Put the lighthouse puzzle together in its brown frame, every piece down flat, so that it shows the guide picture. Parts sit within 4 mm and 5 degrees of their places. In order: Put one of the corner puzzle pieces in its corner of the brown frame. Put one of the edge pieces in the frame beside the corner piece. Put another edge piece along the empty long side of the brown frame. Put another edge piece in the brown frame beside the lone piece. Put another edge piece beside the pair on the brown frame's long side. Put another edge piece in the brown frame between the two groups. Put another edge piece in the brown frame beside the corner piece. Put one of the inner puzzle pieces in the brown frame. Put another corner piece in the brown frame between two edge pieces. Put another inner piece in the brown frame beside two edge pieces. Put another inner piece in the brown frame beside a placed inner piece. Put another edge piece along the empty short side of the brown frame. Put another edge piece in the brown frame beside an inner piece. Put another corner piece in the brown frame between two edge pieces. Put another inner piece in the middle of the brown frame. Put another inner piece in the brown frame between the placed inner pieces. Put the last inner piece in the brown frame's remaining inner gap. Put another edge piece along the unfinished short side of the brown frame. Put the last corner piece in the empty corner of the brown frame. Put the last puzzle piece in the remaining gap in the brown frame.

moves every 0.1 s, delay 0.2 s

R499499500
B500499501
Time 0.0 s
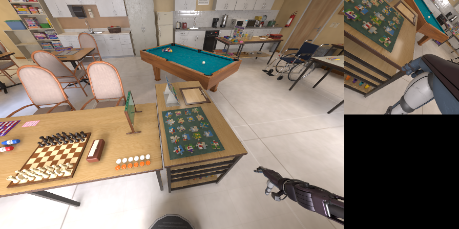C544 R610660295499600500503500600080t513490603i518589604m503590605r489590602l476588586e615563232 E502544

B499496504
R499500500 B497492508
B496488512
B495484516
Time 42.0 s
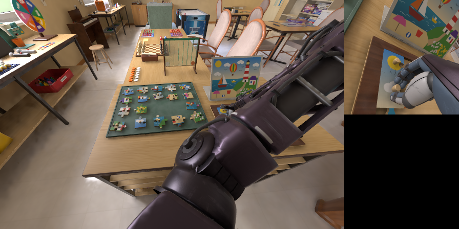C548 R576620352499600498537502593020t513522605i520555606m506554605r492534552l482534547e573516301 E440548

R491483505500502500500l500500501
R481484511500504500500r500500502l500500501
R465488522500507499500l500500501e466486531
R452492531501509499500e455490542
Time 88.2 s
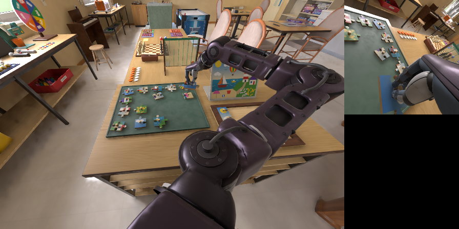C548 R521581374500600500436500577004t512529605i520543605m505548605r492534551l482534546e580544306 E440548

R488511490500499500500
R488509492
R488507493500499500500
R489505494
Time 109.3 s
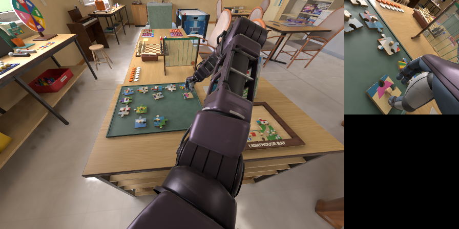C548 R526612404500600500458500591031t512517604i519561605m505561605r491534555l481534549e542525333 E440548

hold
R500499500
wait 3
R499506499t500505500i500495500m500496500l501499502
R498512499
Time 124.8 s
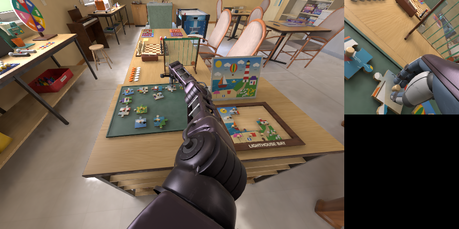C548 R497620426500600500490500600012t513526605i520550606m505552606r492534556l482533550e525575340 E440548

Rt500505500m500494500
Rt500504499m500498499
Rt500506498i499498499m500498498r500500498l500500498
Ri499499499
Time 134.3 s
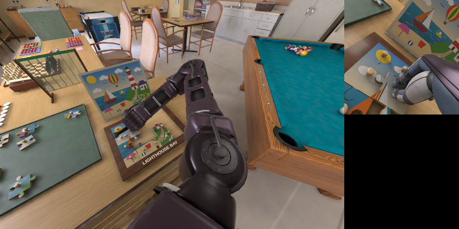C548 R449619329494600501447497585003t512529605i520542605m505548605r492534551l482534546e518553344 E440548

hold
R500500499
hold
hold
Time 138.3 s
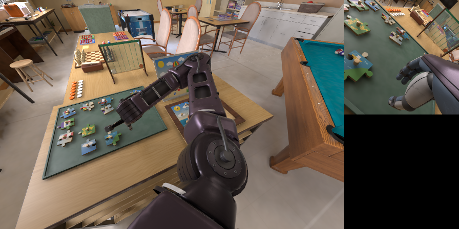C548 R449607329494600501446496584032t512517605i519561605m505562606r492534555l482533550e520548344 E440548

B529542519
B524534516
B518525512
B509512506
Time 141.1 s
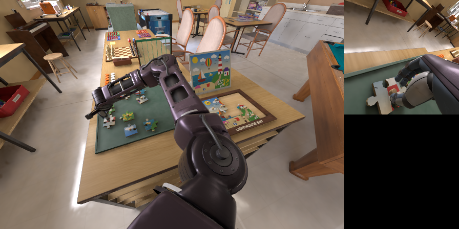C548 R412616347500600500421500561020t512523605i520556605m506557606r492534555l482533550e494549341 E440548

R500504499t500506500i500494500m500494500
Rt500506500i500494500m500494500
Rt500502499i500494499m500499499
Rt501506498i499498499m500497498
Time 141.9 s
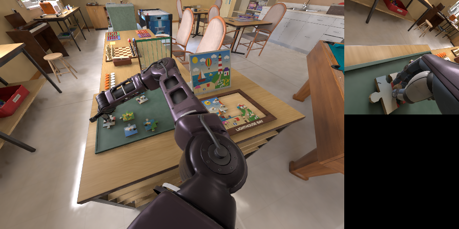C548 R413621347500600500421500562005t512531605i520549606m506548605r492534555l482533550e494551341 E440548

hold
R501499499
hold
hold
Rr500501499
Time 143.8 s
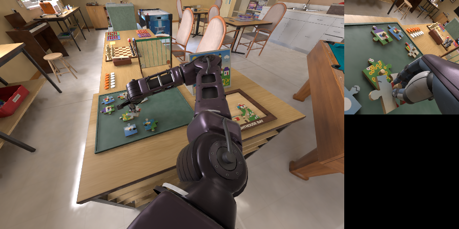C548 R451609355499600500442499582005t513531605i520549606m506548605r492535551l483534547e529549343 E440548

R567499513500515499500
R567500513500515499500
R568501512500515499500e548512463
R569501513500515499500e544503461
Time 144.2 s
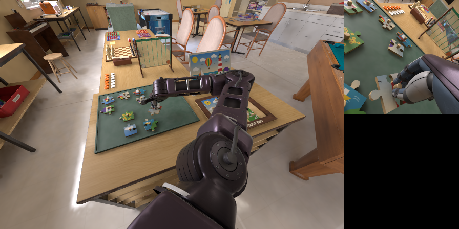C548 R479609361499600500461500592005t513531605i520549606m506548605r492535551l483534547e554557333 E440548

R568500513500515499500e540492461
R567499513500515499500
R566499513501515499500
R566500513501515499500t499505499
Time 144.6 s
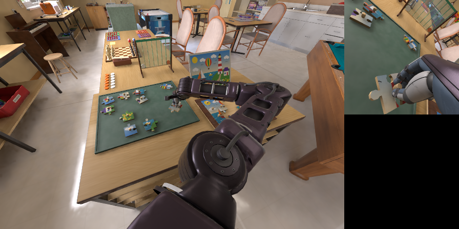C548 R507609366499600500481500598005t513531605i520549606m506548605r492535551l483534547e572560317 E440548

R566500513500515500500
R566500513500515500500e515501471
R567499514500515499500e511503476
R566500513500515499500
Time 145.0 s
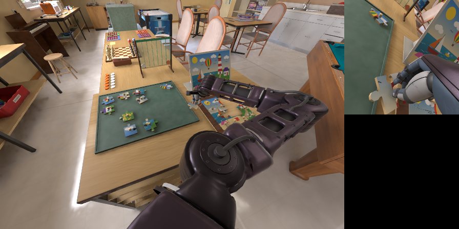C548 R535609372499600500502500600005t512531605i520549606m506548605r492535551l483534547e583558303 E440548

R566500513500515499500
R565500513501515499500
R565500513501515499500
R565501513501515499500
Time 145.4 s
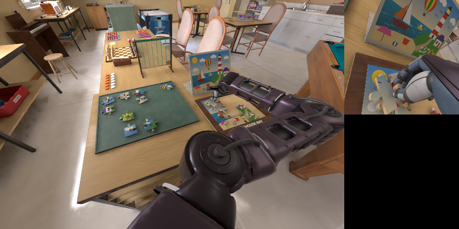C548 R563610378500600500524500597005t512531605i520549606m506548605r492535551l483534547e586559294 E440548

R559502512500514500500e497505507
R550504510500512500500
R536507508501508499500
R522508505501505498500t501506498i500497499m499498499
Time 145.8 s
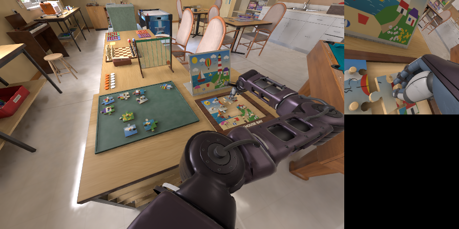C548 R589611383499600500543500590005t512531605i520549606m506548605r492535551l483534547e586559294 E440548

R509505503
R502502501500501499500
hold
hold
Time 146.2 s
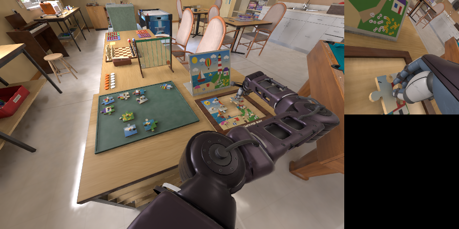C548 R598613385500600501549499587005t512531605i520549606m505548605r492535551l483534547e585560296 E440548

hold
hold
R498499500
R496499500
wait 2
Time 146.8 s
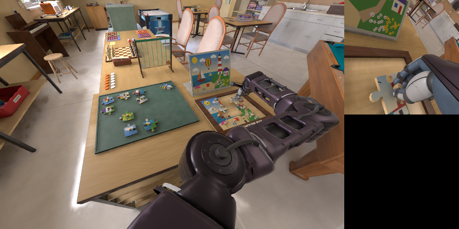C548 R598614385500600501549499587004t512532605i520549606m505548605r492535551l483534547e585560297 E440548

hold
R501497500500502500500
R504495501500504500500
R505498501500504500500
R505501500499503500500
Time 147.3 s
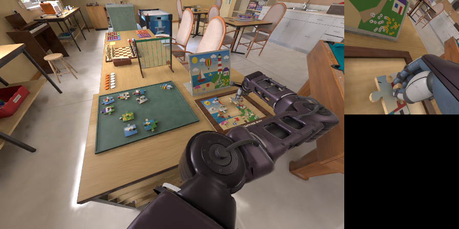C548 R598613385500600501550499587004t512532605i520549606m505548605r492535551l483534547e585560297 E440548

hold
R500500499500501500500
hold
hold
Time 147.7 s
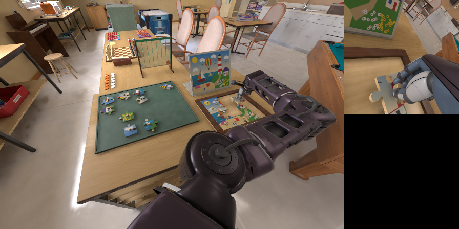C548 R600613386500600500554500584004t512532605i520549606m505548605r492535551l483534547e584560298 E440548

hold
R499501500
R499503500501500499500
R498504499502500499500
R498505499502500499500
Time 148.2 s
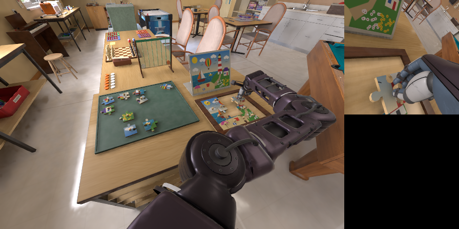C548 R600613386500600500554500584004t512532605i520549606m505548605r492535551l483534547e584560298 E440548

R498505499
R498506499501500500500
R499505499
R499505500
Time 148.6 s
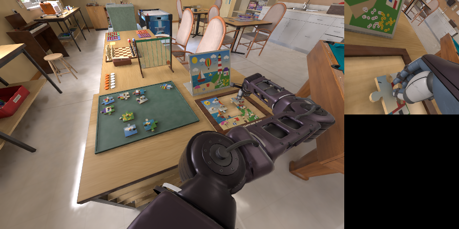C548 R600616386501600502554497584004t512532605i520549606m505548605r492535551l483534547e585562297 E440548

R499504500
R498503500500500499500
R499503499
R499503499
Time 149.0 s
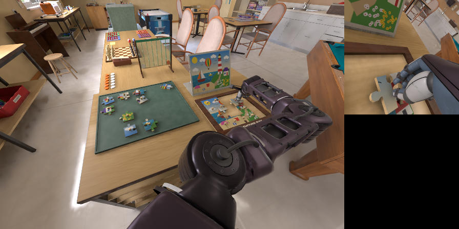C548 R600618386501600503554497584004t512532605i520549606m505548605r492535551l483534547e584563297 E440548

R500504499
R500504499
R500503499
hold
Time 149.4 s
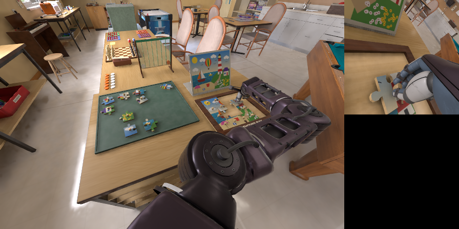C548 R600620386502600503554497584004t512532605i520549606m505548605r492535551l483534547e584564297 E440548

hold
hold
Ri499496499
R499499499t500503499i499498499m500499500
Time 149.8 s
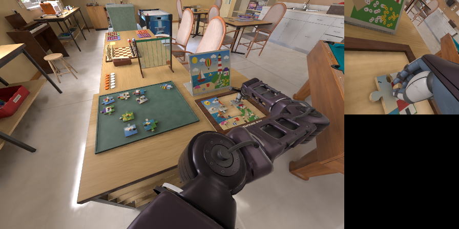C548 R601621385501600503554497584005t512531605i520549606m505548605r492535551l483534547e584564297 E440548

Rt500501500i500499500m500499500
Rt500498500i500502500m500502500
R498498500t500496500i500504500m500504500
Rt500490500i500509500m500510500r500500501l500500501
R498498500t500487500i500511500m500512500r500500502
R499495499t500490500i500508500m500508500l500499502
R499489499i499503500r499500502l500499502
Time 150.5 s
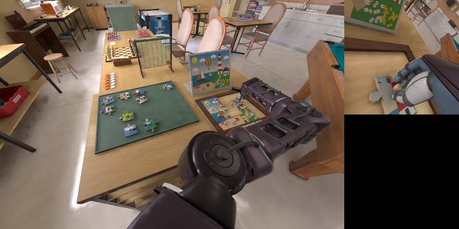C548 R601620385501600503554497584018t512525605i521556606m505555605r492535552l482534547e584564297 E440548

R495484499
R486483498500498500500t501500500l500500501
R471485498500494500500r500499501l500500501
R453489497500491500500
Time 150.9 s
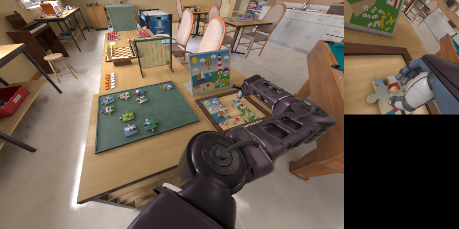C548 R600616385501600503554497584031t512517605i520561606m505561605r491535554l482533549e585562297 E440548

R439493496500488500500
R432495494499487500500r500500501e499500503
R430497494499486500500e497502507
R430498495499486500500
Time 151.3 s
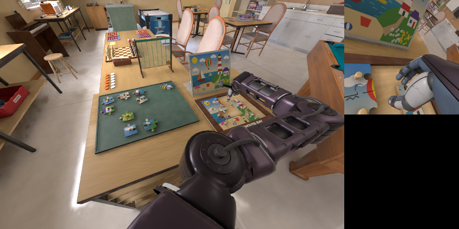C548 R580612384501600503541496591031t513518605i520561606m505561605r491534555l482533550e586559295 E440548

R430499495499486500500
R431499494499487500500
R431500494499487500500e487500525
R431500494499486500500e483501529
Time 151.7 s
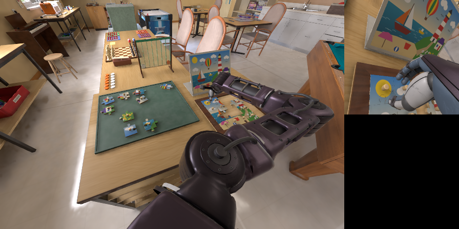C548 R552611382501600503523497597031t513518605i520561606m505561605r491534556l482533550e584559300 E440548

R431500495499486500500e480501531
R430499495499486500500e476498534
R431499495500486501500e471496535
R431500494500486501500e467496535
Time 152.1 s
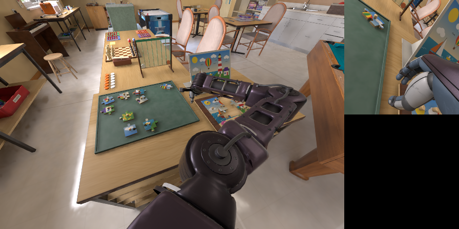C548 R524611379501600502504498600031t513518605i520561606m505561605r491534556l482533550e577559311 E440548

R431499494499487500500e463496535
R431500494499487500500
R430499494500486500500
R431500494500486500500
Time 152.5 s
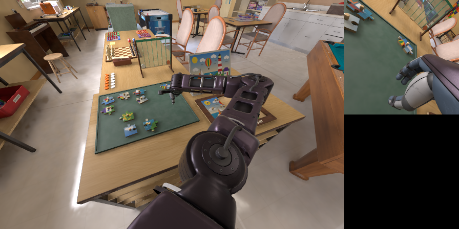C548 R495611377501600501485499599031t513518605i520561606m505561605r491534556l482533550e564557326 E440548

R432499494500486501500
R432499494500487501500
R432499494500487501500
R432500494500487500500e444494513
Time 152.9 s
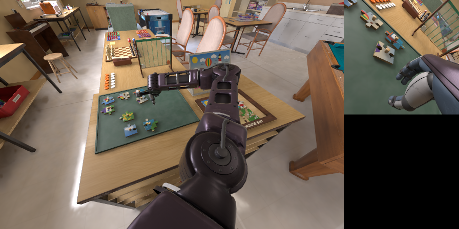C548 R467611375501600501465499594031t513518605i520561606m505561605r491534556l482533550e544554338 E440548

R433499494500486500500
R433499494500486500500
R432500494500486501500
R433500494500487501500
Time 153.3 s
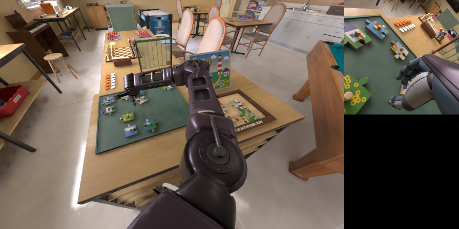C548 R439612373501600501448500585031t513518605i520561606m505561605r491534556l482533550e520553344 E440548

R436500494500487501500
R442499495500488501500e447501487
R453501496501491501500e455501485
R468501498501494501500
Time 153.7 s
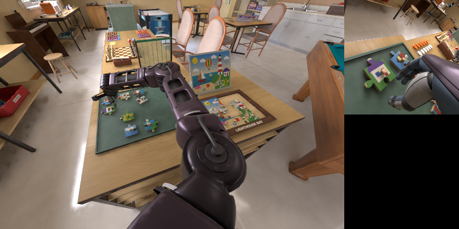C548 R412612370501600499433501574031t513518605i520561606m505561605r491534556l482533550e496554342 E440548

R483501499501496501500
R494500500
R499500500
hold
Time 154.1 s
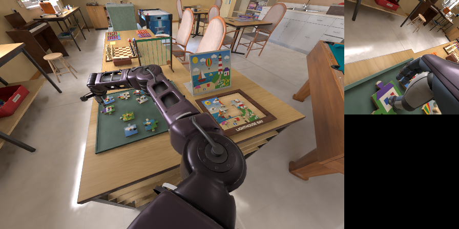C548 R400612369500600500427500568031t513518605i520561606m505561605r491534556l482533550e482555337 E440548

hold
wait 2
R502499498
R503499498
hold
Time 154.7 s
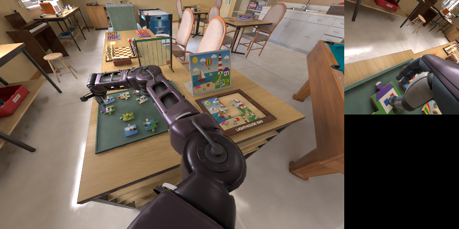C548 R399612369500600500427500568031t513518605i520561606m505561605r491534556l482533550e481555336 E440548

hold
hold
R504497501
R508495503500501500500
R510497503
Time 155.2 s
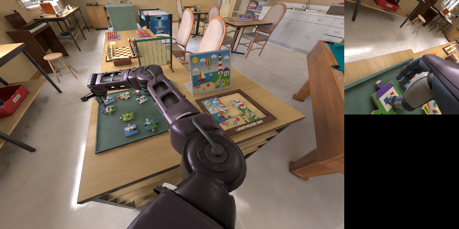C548 R400612369500600500427500568031t513518605i520561606m505561605r491534556l482533550e482555337 E440548

R508501502
R505502501
hold
hold
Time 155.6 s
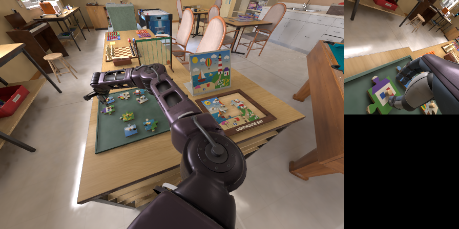C548 R403612371500600500427500569031t513518605i520561606m505561605r491534556l482533550e485554338 E440548

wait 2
R500505499t500506500i500493500m501495500
R499511499
R500516499t500506500i500493500m500495500
R500515499t500505500i500493500m500494500
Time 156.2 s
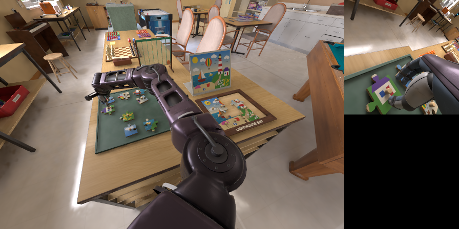C548 R404613371500600500427500569028t513519605i520560606m505560605r491534556l482533550e485555338 E440548

R501512499t500505500i500493500m500494500
R500508499t500505500i500493500m500494500
R500504498t500506500i500493500m500494500
Rt500506499i500493499m500494499
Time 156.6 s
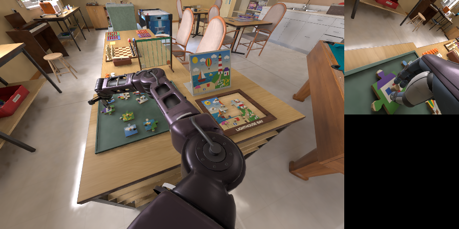C548 R403619371500600500427500569012t513526605i520550606m505552606r491534556l482533550e484558338 E440548

Rt500503499i500496499m500498499
Rt500506498i499497498m500497498r500500498l500500499
Rl501500498
Rr500500497
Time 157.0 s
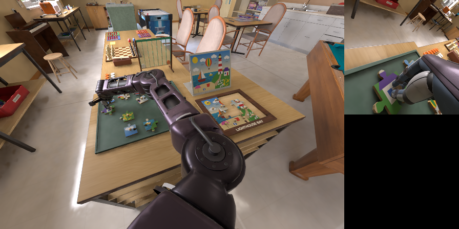C548 R403621371500600500427500569005t513529605i520544606m506548606r491534556l482533550e484559337 E440548

Rl501500498
R500496499
R500490499i500498500r500501498l500501499
R505483499500501500500
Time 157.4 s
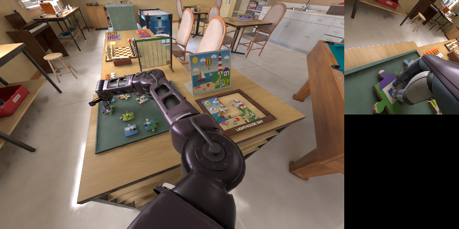C548 R403621371500600500427500569004t513529605i520544605m506548605r491534553l483533548e484559337 E440548

R515477499500503500500
R531477500500507500500e532483512
R549483500500511500500e545484513
R561490501500513500500
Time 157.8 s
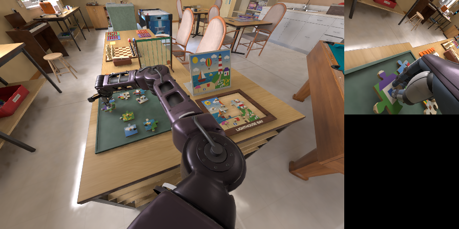C548 R407614371500600500429500571004t513529605i520544606m506548605r492535551l482534547e488556339 E440548

R568494501499515499500
R569496501499515499500
R569497500499515499500
R569498500500515499500
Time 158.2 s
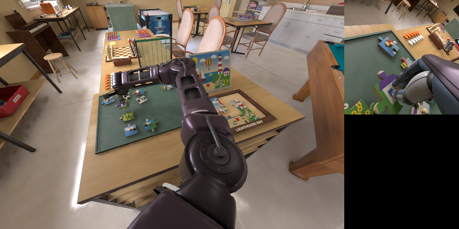C548 R432610372500600500444500583004t513529605i520544606m506548605r492535551l482534547e509552344 E440548

R569499501500516499500
R569500501499515499500
R568500501499515499500
R570500501500516499500t502505498l500500499
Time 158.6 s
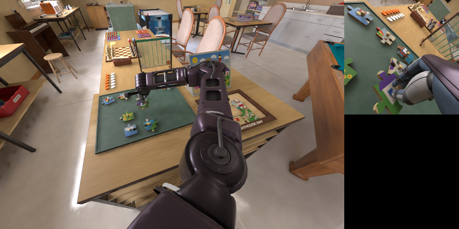C548 R460609373500600500463500593004t513529605i520544606m506548605r492535551l482534547e533553342 E440548

R569500501500516499500e551510471
R568500501499515499500e550512468
R568501501499515500500e545506466
R569500501500515499500e541493465
